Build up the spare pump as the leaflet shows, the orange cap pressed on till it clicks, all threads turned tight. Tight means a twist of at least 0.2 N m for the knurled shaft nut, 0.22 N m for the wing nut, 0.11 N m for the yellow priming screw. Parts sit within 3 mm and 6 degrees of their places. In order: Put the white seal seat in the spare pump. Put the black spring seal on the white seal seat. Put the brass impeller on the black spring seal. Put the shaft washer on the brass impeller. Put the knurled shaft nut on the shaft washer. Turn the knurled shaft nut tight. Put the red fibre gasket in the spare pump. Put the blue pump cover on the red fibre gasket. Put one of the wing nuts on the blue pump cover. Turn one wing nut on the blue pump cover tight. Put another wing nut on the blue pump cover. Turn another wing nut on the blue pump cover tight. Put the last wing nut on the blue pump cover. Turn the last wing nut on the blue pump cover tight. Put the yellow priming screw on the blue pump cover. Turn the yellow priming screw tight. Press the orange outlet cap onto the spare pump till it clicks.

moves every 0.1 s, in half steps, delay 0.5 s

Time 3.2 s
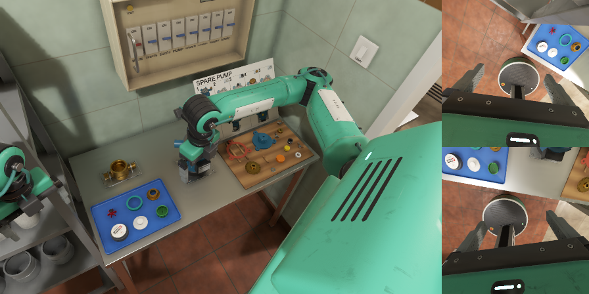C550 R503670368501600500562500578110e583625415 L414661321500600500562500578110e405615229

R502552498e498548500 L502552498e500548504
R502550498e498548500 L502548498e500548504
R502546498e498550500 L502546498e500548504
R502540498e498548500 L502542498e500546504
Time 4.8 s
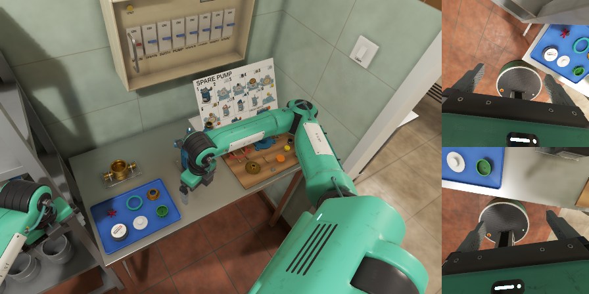C550 R503704368501600500562500578110e583656415 L414694322500600500562500578110e405646229

hold
hold
hold
R515484508
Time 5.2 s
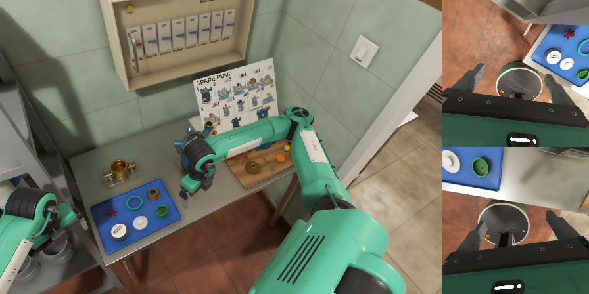C550 R503710368501600500562500578110e583665415 L414700322500600500562500578110e405654230

R532472521500502500460
R558482538500506500460
R580504550500510500460
R591518559500512500500
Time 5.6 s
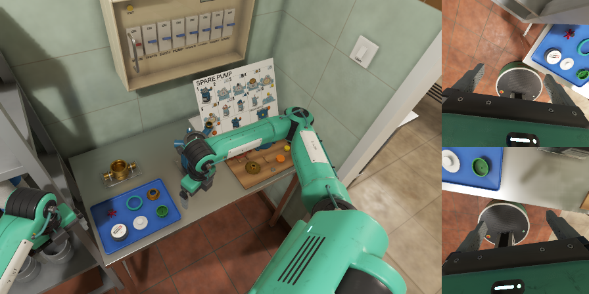C550 R503710368500600500562500578110e583665415 L414700321500600500562500578110e405654230

R591520561500512500500
R591520561502512500460
R591518561502512500460
R591518559500514500500
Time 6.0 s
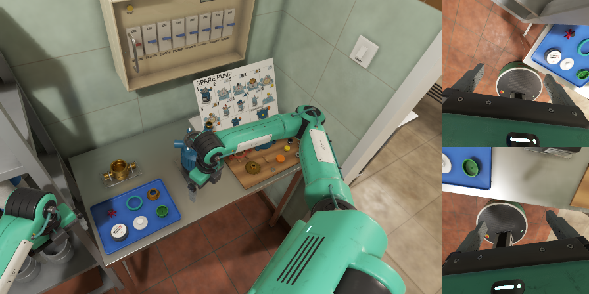C550 R512707374501600500564500577110e592662415 L414700321500600500562500578110e405654230

R591518559500514500500
R591518561502512500500
R591518561502512500500
R591518559500512498500
